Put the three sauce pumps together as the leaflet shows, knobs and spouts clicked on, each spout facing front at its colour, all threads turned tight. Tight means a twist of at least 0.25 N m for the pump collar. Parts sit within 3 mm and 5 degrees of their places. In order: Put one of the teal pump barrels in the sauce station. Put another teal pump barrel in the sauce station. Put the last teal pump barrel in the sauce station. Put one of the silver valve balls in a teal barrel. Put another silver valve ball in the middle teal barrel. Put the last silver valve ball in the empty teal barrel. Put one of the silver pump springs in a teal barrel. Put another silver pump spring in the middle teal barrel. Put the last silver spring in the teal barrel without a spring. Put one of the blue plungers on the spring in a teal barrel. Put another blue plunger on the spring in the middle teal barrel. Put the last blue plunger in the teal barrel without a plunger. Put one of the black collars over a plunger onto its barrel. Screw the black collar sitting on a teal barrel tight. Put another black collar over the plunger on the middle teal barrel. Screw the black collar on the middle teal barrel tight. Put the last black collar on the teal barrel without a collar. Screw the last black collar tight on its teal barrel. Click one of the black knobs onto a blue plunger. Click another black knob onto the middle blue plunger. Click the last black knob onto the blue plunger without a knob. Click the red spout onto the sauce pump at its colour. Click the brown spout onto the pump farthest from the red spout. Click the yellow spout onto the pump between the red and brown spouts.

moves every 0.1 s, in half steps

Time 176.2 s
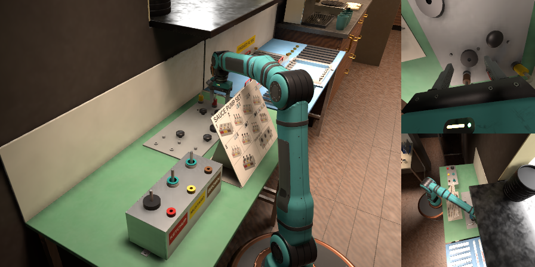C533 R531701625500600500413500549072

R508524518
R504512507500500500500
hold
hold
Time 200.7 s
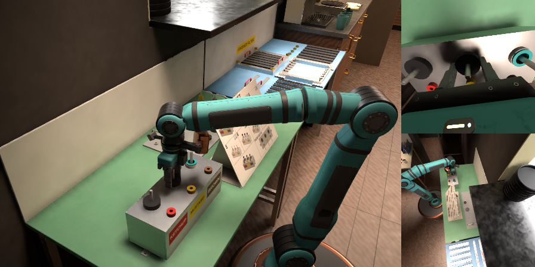C533 R484684458500600500545500589053

R503498501500628500500
R501498502500638500500
R501496501500644500500
R502496501500644500500
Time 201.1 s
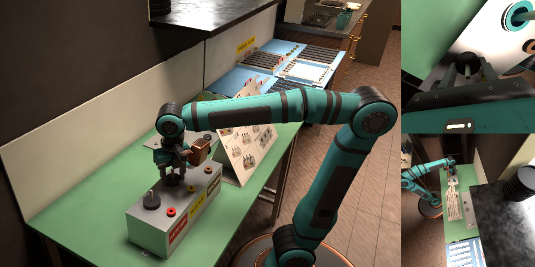C533 R484684457500600500594500535053

R502496501500646500500
R502496500500646500500
R504496502500646500500
R504496501500646500500
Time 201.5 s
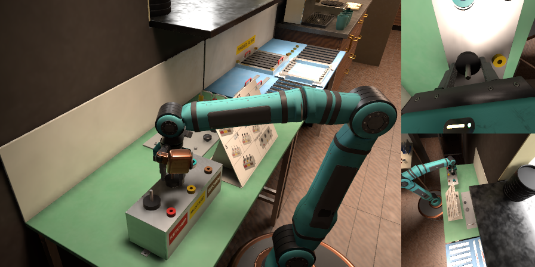C533 R484684457500600500590500456053

R504496503500646500500
R504496502500646500500
R504496501500646500500
R504496500500644500500
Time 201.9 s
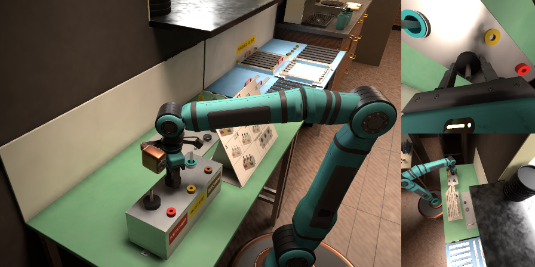C533 R484684458500600500539500408053

R504496499500644500500
R506496501500646500500
R506496499500646500500
R506496498500646500500
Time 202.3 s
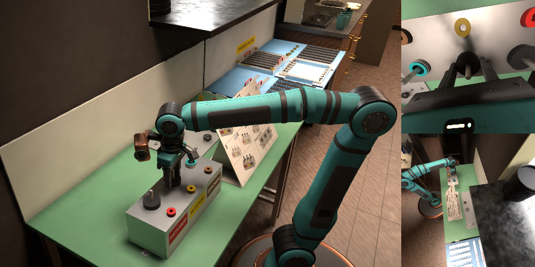C533 R484684458500600500460500409053

R504496500500646500500
R504494499500646500500
R504494498500646500500
R503494497500646500500
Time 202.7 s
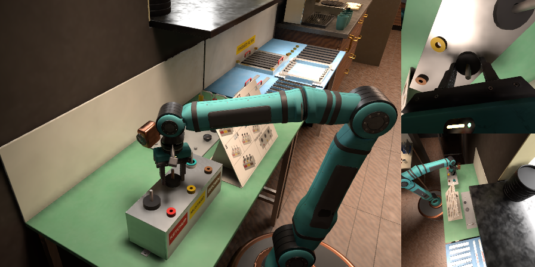C533 R484684458500600500403500477053

R504494499500646500500
R504494498500644500500
R504494497500644500500
R504494498500646500500
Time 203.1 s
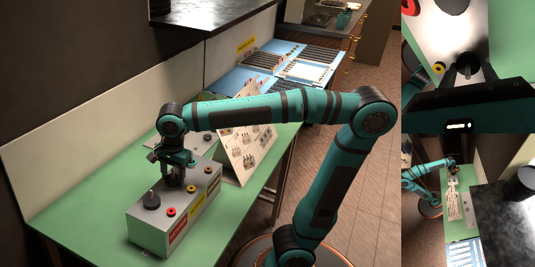C533 R484684458500600500416500555053

R502494499500636500500
R501494499500618500500
R501494498500588500500
R501494498500552500500
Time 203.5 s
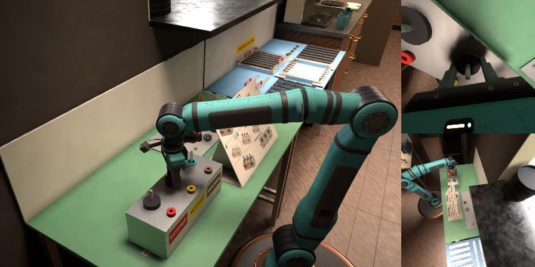C533 R484684458500600500465500594053

hold
hold
hold
hold
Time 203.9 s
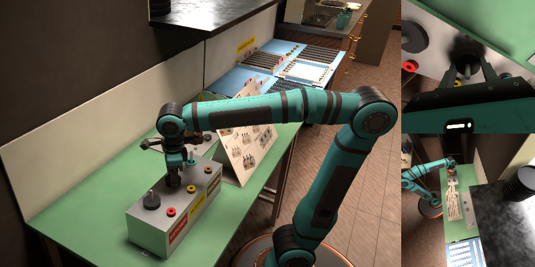C533 R484684458500600500480500598053

R502494498500500500511
hold
hold
R502498500
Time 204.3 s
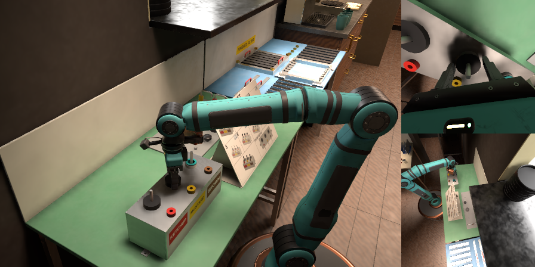C533 R484684458500600500481500598064

R502498500500494500500
R502498500500472500500
R502498500500444500500
R500498500500408500500
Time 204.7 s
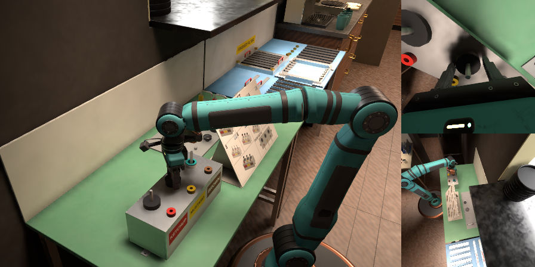C533 R484684458500600500463500593064

R500498500500382500500
R503498499500364500500
R503498500500358500500
R503498500500356500500
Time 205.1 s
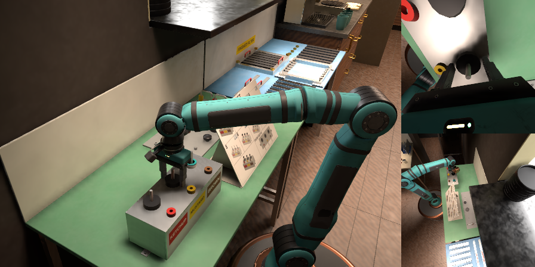C533 R484684458501600500410501543064

R502498499498354501500
R502498499499354503500
R502498500498354502500
R502498500500356502500
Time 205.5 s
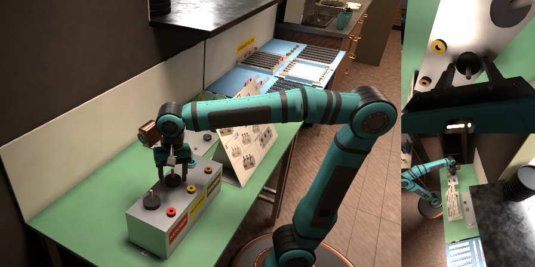C533 R484684458500600500407500464064

R502498501499356502500
R503498499500354500500
R503498500500354500500
R502498499500354500500
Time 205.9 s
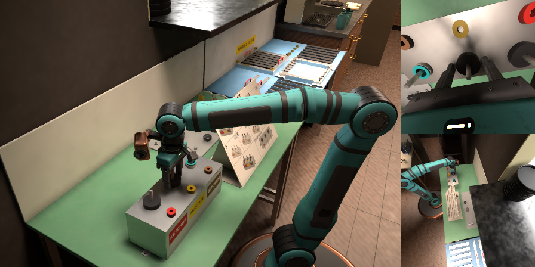C533 R484684458500600500463501407064

R502498499498354501500
R502496499498354501500
R502496500498356500500
R502498500500356500500
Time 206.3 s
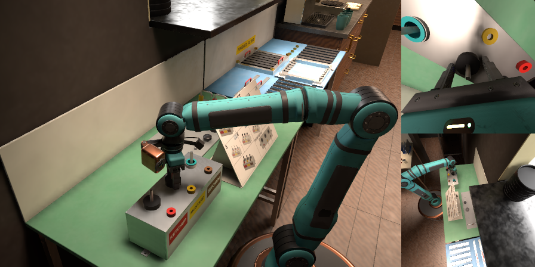C533 R484684458500600500533500405064

R502498501500356500500
R502498501500354500500
R503498500500354500500
R502498499500354500500
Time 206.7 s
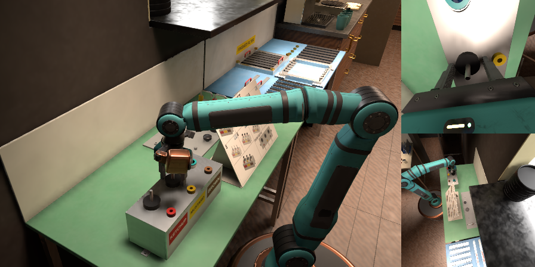C533 R484684458499600500595501468064

R502498499501354497500
R502498500502354498500
R502498500500356498500
R502498500500356500500
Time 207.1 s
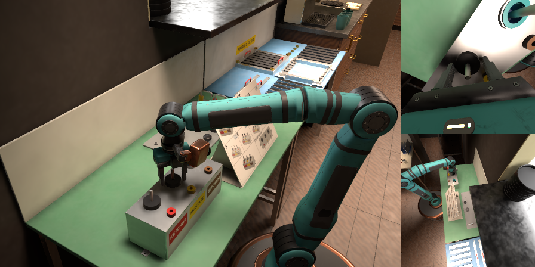C533 R484684458500600500588500548064

R502498501500358500500
R503498500500372500500
R501498499500394500500
R502498499500430500500
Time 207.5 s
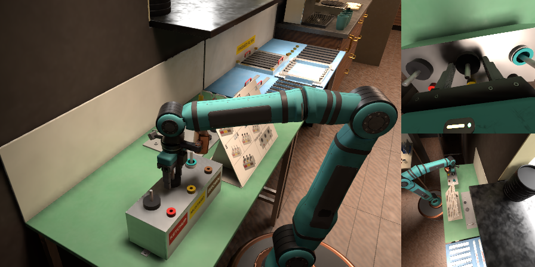C533 R484684458500600499538501593064

hold
hold
R502498499502496501460
R502498499502500501460
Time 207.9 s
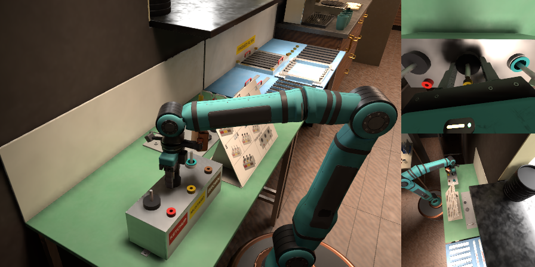C533 R484684458500600500528500596052

R502498499500500500460
R502498499500502500490
R502498499500506500490
R502498499500528500490
R502498499500556500500
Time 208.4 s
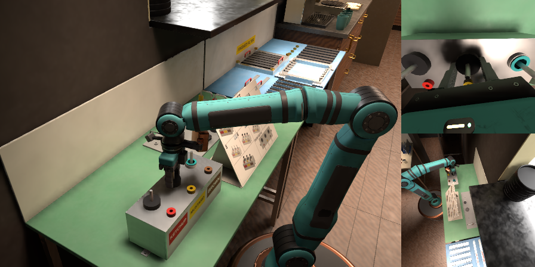C533 R484684458500600500530500596052

R502498499500590500500
R502498499500616500500
R503498501500632500500
R503498500500640500500
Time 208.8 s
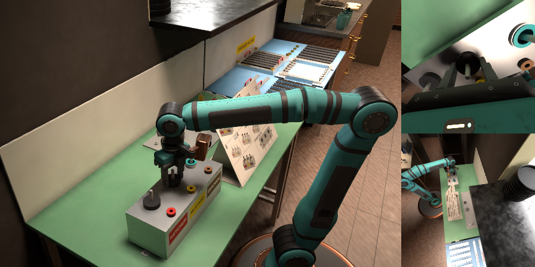C533 R484684458500600500578500562052

R503498500500642500500
R502498501500644500500
R502496501500644500500
R504496500500644500500
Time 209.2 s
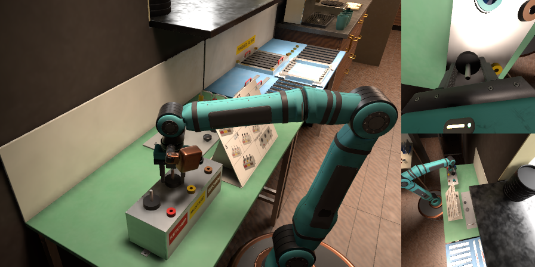C533 R484684458500600500599500487052

R504496501500644500500
R504496501500644500500
R504496500500644500500
R503496500500644500500
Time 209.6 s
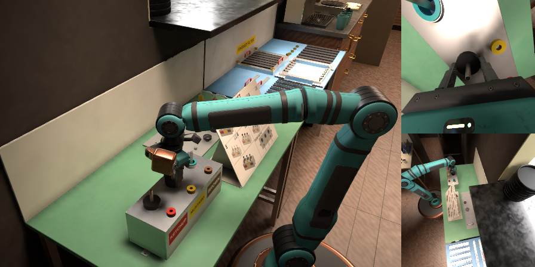C533 R484684458500600500559500419052

R504496501500644500500
R504496500500644500500
R504496499498644500500
R504496500498644500500
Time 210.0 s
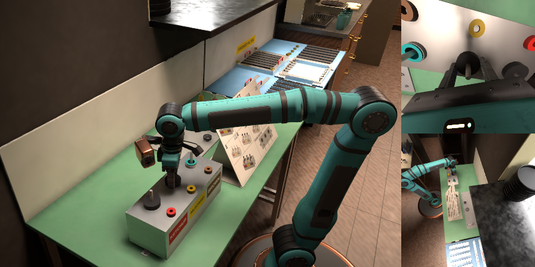C533 R484684458500600500483500402052

R504496499498644500500
R504496499500644500500
R504496500500644500500
R504496499499642501500
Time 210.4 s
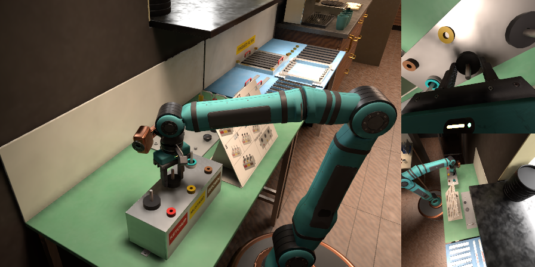C533 R484684458500600500423500436052

R504496498499642502500
R503496499499640502500
R504494499500626500500
R504494498500608500500
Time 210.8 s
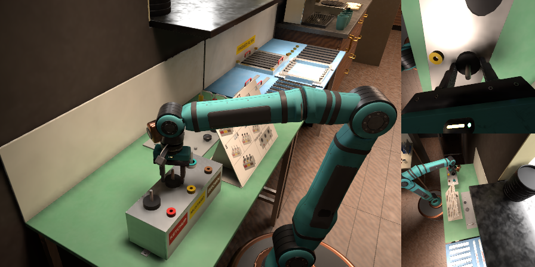C533 R484684458500600500402500519052

R504494499500588500500
R504494499500574500500
R502494499500562500500
R502494499501552502500
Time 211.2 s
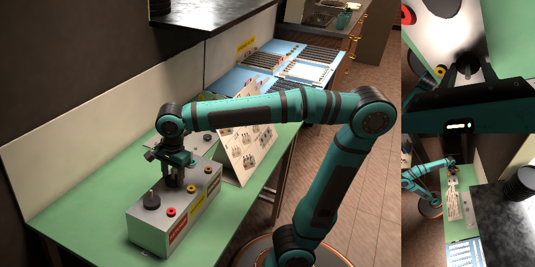C533 R484684458500600500420500560052

R502494499500542500500
R502494499500534500500
R503494500500524500500
hold
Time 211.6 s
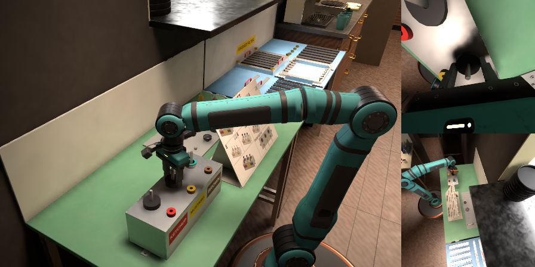C533 R484684458500600500433500574051

hold
hold
hold
hold
hold
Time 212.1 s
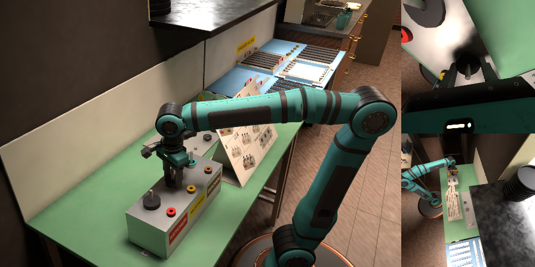C533 R484684458500600500435500576051

R503494500500504500514
hold
hold
hold
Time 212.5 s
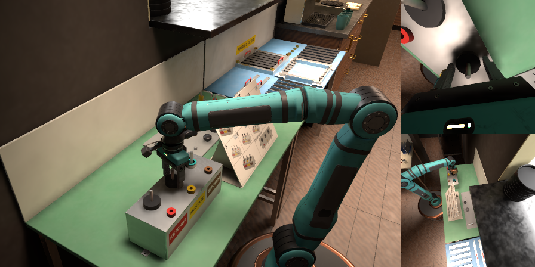C533 R484684458500600500436500577065

R501492498
R501476498
R503458503499498502500
R504444511499494502500
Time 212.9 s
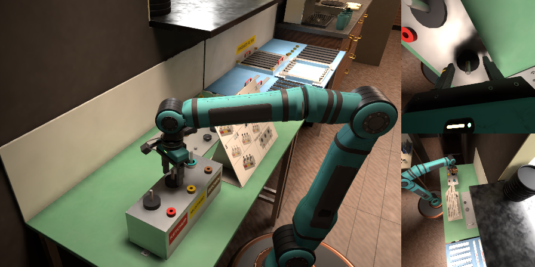C533 R484680458500600500435500576065

R507438529497488503500
R508440553497478503500
R511448578496468505500
R512458600495460506500
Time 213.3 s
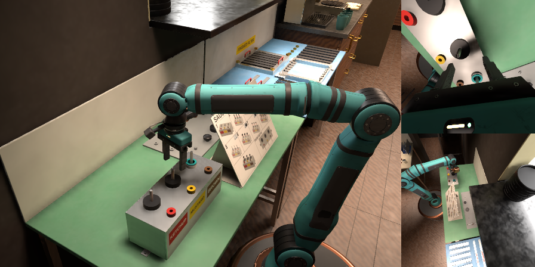C533 R485672465499600498428500569065

R513468611492456507506
R515476616492454507500
R517486619492454507500
R522492621491454506500
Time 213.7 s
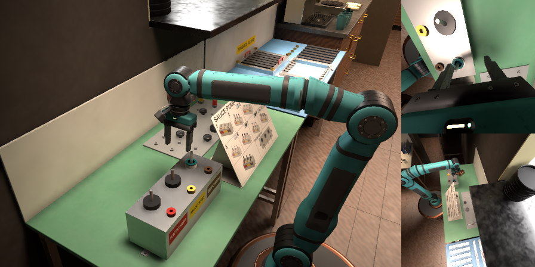C533 R487667485496600491411501547071

R525500622491452506500
R526504625489452505500
R528510626489452505500
R532514627490454503500
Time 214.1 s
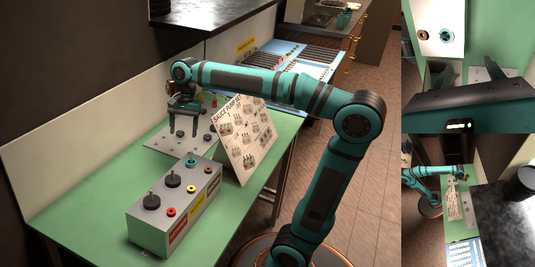C533 R491668506497599484402500521071

R537520626489454502500
R540524627489454502500
R544528627487454500500
R546532628488454498500
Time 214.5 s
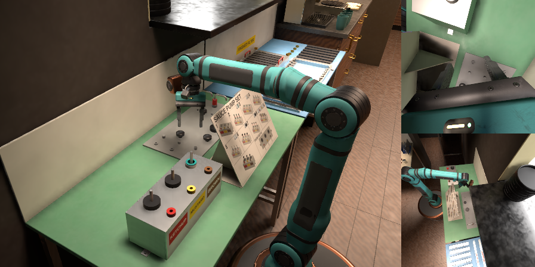C533 R497672526501597476400500496071

R550536629488454498500
R552538627489454498500
R555542625487456496500
R555544624489456494500
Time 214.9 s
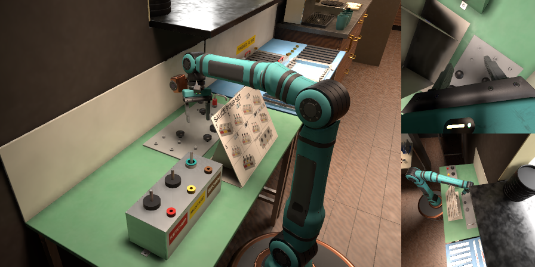C533 R504677544507596471403499474071

R557548623489456494500
R558550622489456494500
R559552620489458493500
R559556618491460492500
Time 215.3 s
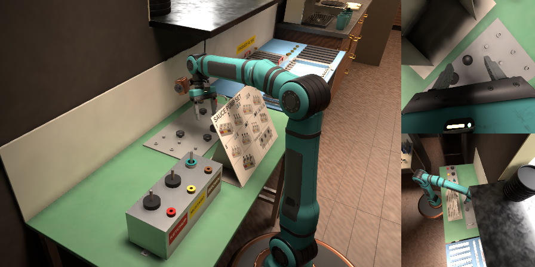C533 R514686566518593468414499449071

R558560614493462493500
R554564606493464493500
R546562591493468492500
R536560571494474494500
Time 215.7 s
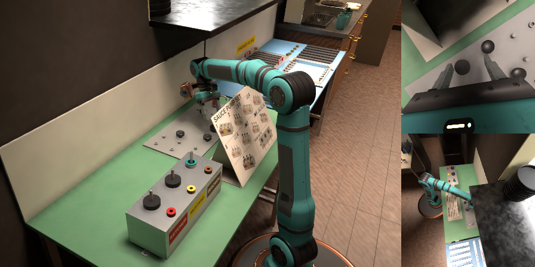C533 R523696583527591468425499434071

R527552549497482495500
R517540527
R510526513501494497500
R504512505
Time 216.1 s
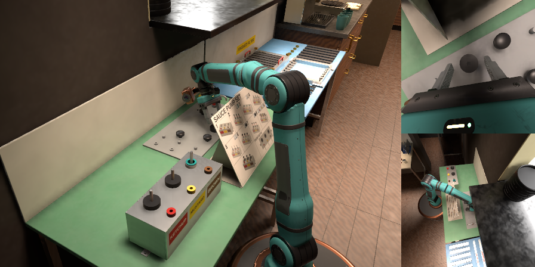C533 R525703588531590469429500429071

hold
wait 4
R500496496
hold
hold
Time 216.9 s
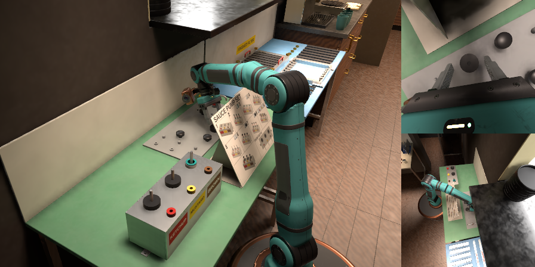C533 R525703589532590469430500429071

hold
R501514497
R501530497
R503546497
